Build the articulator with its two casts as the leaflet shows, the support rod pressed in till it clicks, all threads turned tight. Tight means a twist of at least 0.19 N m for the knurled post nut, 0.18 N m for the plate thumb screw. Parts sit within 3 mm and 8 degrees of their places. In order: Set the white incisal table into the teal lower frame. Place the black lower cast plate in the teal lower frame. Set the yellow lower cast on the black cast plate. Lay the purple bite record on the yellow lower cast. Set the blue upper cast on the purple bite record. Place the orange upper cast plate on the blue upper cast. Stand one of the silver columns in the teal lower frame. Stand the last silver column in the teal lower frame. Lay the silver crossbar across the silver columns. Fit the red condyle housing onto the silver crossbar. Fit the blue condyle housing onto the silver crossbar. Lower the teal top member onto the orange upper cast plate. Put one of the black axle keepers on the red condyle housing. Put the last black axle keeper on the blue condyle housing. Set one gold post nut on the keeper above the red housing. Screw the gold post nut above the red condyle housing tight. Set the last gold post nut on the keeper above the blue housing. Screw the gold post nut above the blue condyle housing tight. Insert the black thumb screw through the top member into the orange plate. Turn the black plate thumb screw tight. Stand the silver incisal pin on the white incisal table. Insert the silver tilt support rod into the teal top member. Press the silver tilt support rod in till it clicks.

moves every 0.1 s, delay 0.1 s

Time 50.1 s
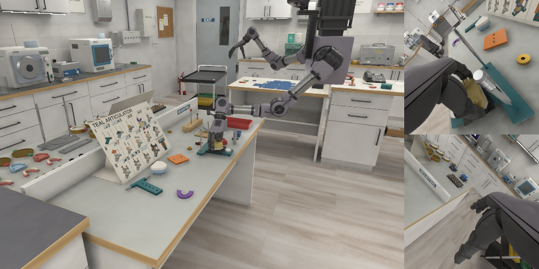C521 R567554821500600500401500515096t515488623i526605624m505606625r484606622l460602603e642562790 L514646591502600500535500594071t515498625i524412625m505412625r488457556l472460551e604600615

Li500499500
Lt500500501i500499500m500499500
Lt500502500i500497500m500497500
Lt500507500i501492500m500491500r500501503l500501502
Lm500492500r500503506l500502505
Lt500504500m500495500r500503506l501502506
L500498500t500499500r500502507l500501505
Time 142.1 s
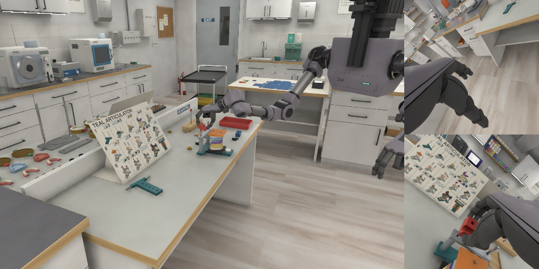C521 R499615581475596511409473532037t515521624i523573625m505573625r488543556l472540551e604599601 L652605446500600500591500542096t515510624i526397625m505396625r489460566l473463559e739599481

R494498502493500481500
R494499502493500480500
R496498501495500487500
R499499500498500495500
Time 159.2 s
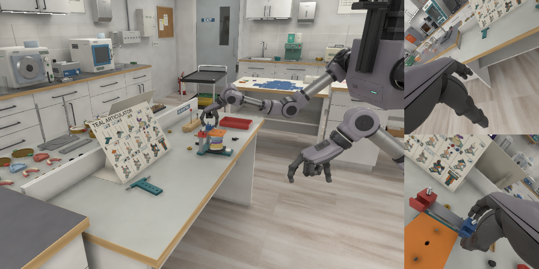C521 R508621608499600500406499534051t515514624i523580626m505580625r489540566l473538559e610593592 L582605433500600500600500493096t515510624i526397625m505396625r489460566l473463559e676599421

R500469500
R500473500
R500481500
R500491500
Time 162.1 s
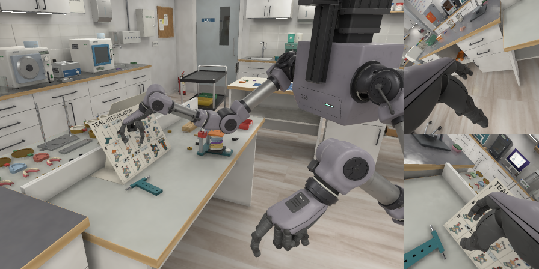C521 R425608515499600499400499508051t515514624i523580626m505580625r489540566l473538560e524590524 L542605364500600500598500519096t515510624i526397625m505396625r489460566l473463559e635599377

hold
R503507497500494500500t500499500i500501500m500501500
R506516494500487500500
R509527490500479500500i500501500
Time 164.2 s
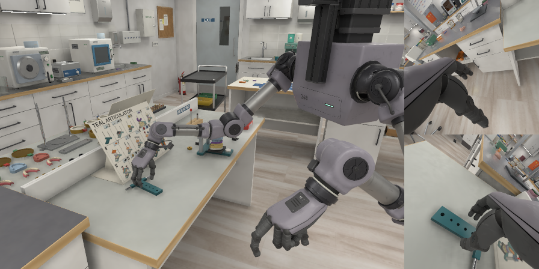C521 R438652501500600500441500419053t515513624i524581626m505581625r489540566l473538560e530596531 L541605364500600500598500519096t515510624i526397625m505396625r489460566l473463559e635599377

R500515500
R500505500
hold
hold
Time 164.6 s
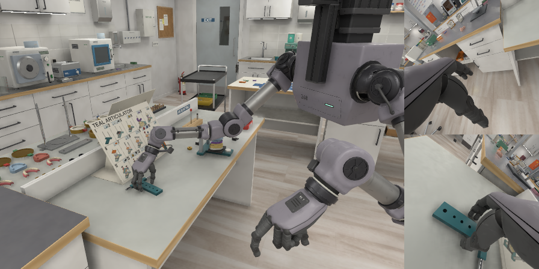C521 R438655501500600500441500419053t515513624i524581626m505581625r489540566l473538560e529596530 L542605364500600500598500519096t515510624i526397625m505396625r489460566l473463559e635599377

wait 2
Rt500504500i500497500m500497500
Rt500507500i499493500m500493500
Rt500510500i499490500m500490500
Rt500511500i499489500m500489500
Rt501504500i500497500m500499500
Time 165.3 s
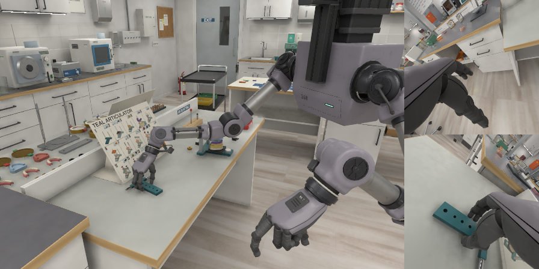C521 R438655501500600500441500419037t515520624i523573626m505573625r489540566l473538560e529596530 L542605364500600500598500519096t515510624i526397625m505396625r489460566l473463559e635599377

Rt501510498i500495499m500497499r500500498l500500498
Rt502518495i499492497m500494497r500500497
Rt502519495i499491497m500492497l500500497
Rt502520495i499489497m500490497r500500497
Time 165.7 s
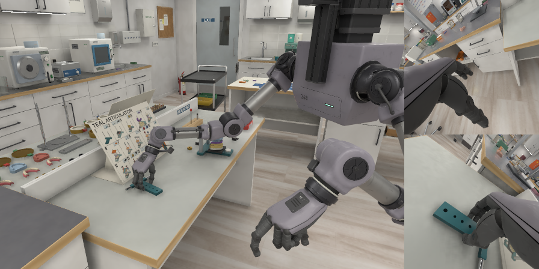C521 R438655501500600500441500419033t515524624i523572625m505572625r489540563l473538558e529596530 L542605364500600500598500519096t515510624i526397625m505396625r489460566l473463559e635599377

Rr500500497l500500498
Rt501519495l500500498
Rr500500497l500500498
hold
Rt502519495i499489498r500501497l500501498
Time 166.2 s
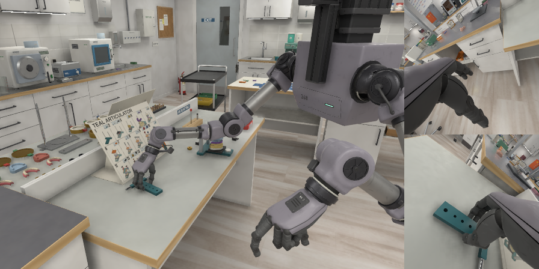C521 R438655501500600500441500419033t514523624i523571625m505571625r489540560l473538555e529596530 L542605364500600500598500519096t515510624i526397625m505396625r489460566l473463559e635599377

hold
hold
R499499500r500501498l500501498
hold
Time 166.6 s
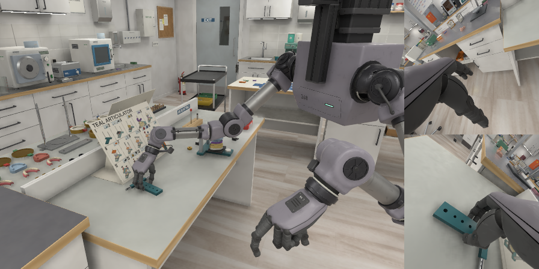C521 R438655501500600500441500419033t514523624i523571625m505571625r488542556l472539552e529596530 L542605364500600500598500519096t515510624i526397625m505396625r489460566l473463559e635599377

hold
hold
R500486500
R500471500
R499457500
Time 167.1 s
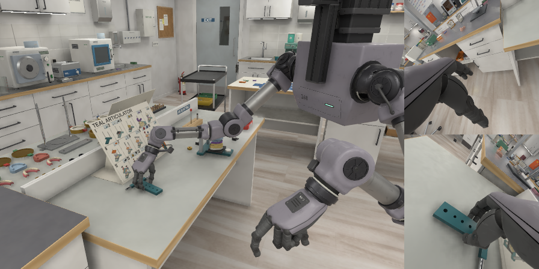C521 R438649501500600500441500419033t514523624i523571625m505571625r488542556l472539551e530597531 L542605364500600500598500519096t515510624i526397625m505396625r489460566l473463559e635599377

R500447500
R500442500
R499442501
R499442500
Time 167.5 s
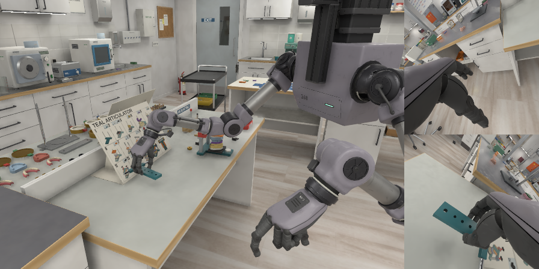C521 R438627501499600500441500419033t514523624i523571625m505571625r488542556l472539551e528595532 L542605364500600500598500519096t515510624i526397625m505396625r489460566l473463559e635599377

R499445500
R500453500
R500465500
R500482500
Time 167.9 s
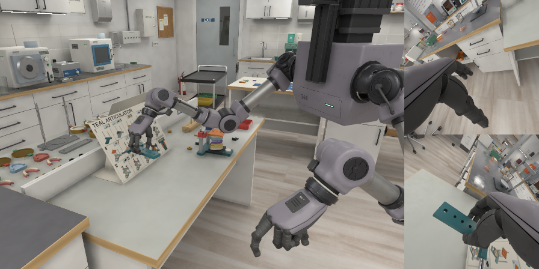C521 R438609501499600500441500419033t514523624i523571625m505571625r488542556l472539551e524590531 L541605364500600500598500519096t515510624i526397625m505396625r489460566l473463559e635599377

hold
hold
hold
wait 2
B497499498
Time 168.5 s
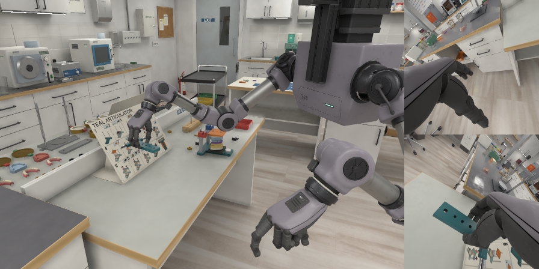C521 R438606501500600500441500419033t514523624i523571625m505571625r488542556l472539551e523589531 L542605364500600500598500519096t515510624i526397625m505396625r489460566l473463559e635599377

B488498494
B476496487
B463494480
B452492473
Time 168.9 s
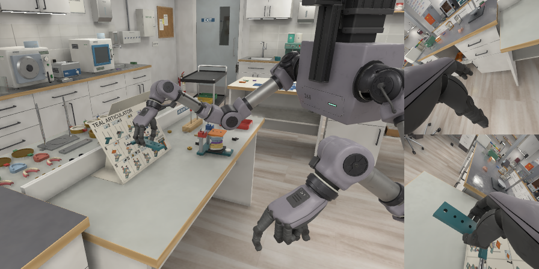C521 R448606514500600500438500422033t514523624i523571625m505571625r488542556l472539551e532589539 L546605373500600500599500515096t515510624i526397625m505396625r489460566l473463559e639599381

B443491468
B437490465
B436490465
B435491464
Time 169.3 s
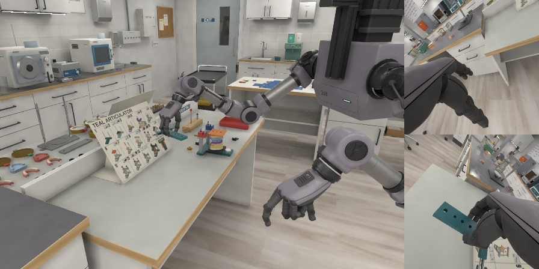C521 R471606541500600500431500428033t514523624i523571625m505571625r488542556l472539551e560589560 L556605391500600500600500506096t515510624i526397625m505396625r489460566l473463559e650599392

B438491466
B443491468
B449492472
B460494478
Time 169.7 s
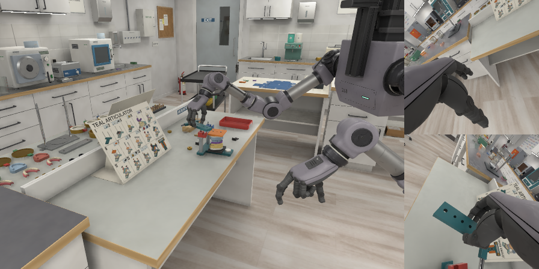C521 R499606567500600500425500434033t514523624i523571625m505571625r488542556l472539551e588590577 L569605410500600500600500496096t515510624i526397625m505396625r489460566l473463559e663599401

B472496485
B486498492
hold
hold
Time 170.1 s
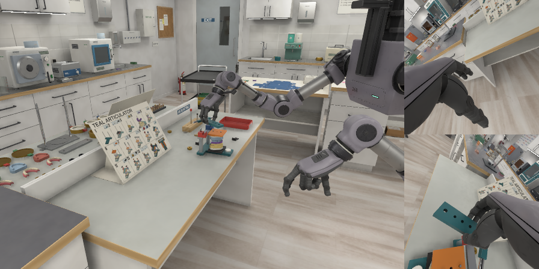C521 R507606573500600500423500437033t514523624i523571625m505571625r488542556l472539551e598590582 L573605415500600500600500493096t515510624i526397625m505396625r489460566l473463559e667599404

hold
hold
hold
hold
R505499508500493500500
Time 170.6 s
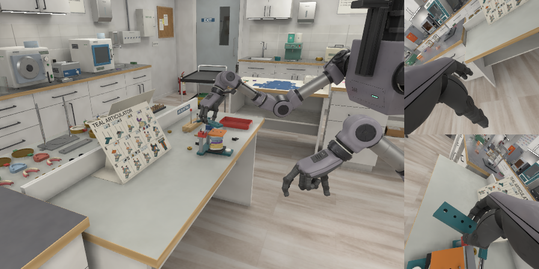C521 R507606573500600500423500437033t514523624i523571625m505571625r488542556l472539551e597589581 L573605415500600500600500494096t515510624i526397625m505396625r489460566l473463559e667599404

R510499516500485500500
R516500527500477500500
R519503532500472500500
R519515532500473500500
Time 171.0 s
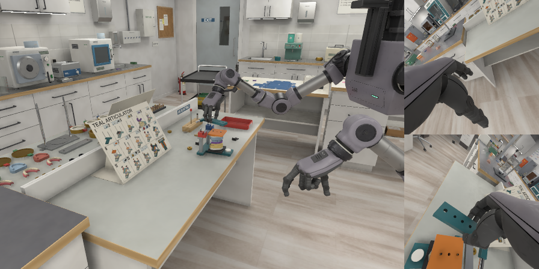C521 R513607583500600500445500416033t514523624i523571625m505571625r488542556l472539551e598587593 L573605415500600500600500493096t515510624i526397625m505396625r489460566l473463559e667599403

R516526526500476500500
R511531516500485499500
R504525506500494500500
R500516501500499500500
